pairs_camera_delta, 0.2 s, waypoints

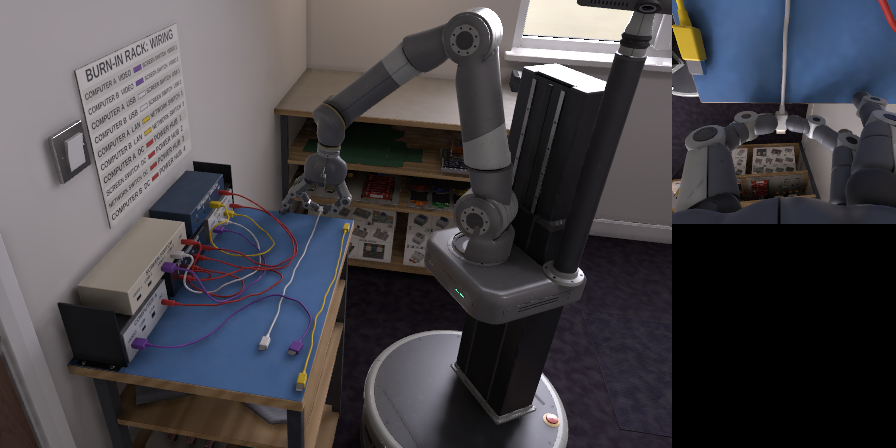R -45 -38 1491, -14 83 53, -98 -20 6, 9, tips 0 -20 157, 30 97 175, 0 12 160, -30 95 176. Base. Camera 756, 3 -85 -52

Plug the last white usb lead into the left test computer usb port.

position x=+0 y=+1 z=+0 rotation rx=+0.1 ry=+0.6 rz=-0.3 grip=+1 thumb thumb_x=+0 thumb_y=-2 thumb_z=+0 index index_x=+0 index_y=-1 index_z=+0 middle middle_x=+0 middle_y=+1 middle_z=+0 ring ring_x=+0 ring_y=+0 ring_z=+0 | base forward=+0 left=+0 turn_left=+0.0
